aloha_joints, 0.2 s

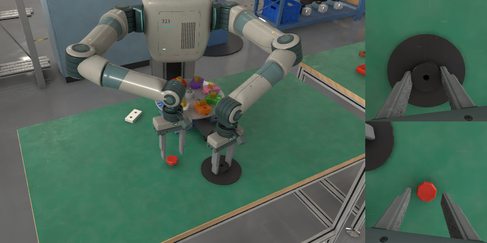R joints 92 23 -99 90 -88 82 -128, 641 -84 881, 0 0 -100, 26 -96 0, 59. L joints 95 18 -111 78 -81 72 -94, 691 93 839, -1 0 -100, 49 -87 -1, 53. Torso joints 662. Base. Camera 1528 -184 1717, -78 12 -61, 13 99 2
[1.654, 0.321, -1.938, 1.359, -1.416, 1.260, -1.635, 0.42, 1.611, 0.403, -1.726, 1.579, -1.536, 1.434, -2.237, 0.46, 0.662, 0.000, 0.000, 0.000]

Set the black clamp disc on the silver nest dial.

[1.662, 0.321, -1.933, 1.359, -1.408, 1.270, -1.637, 0.34, 1.611, 0.403, -1.726, 1.579, -1.536, 1.434, -2.237, 0.46, 0.662, 0.000, 0.000, 0.000]
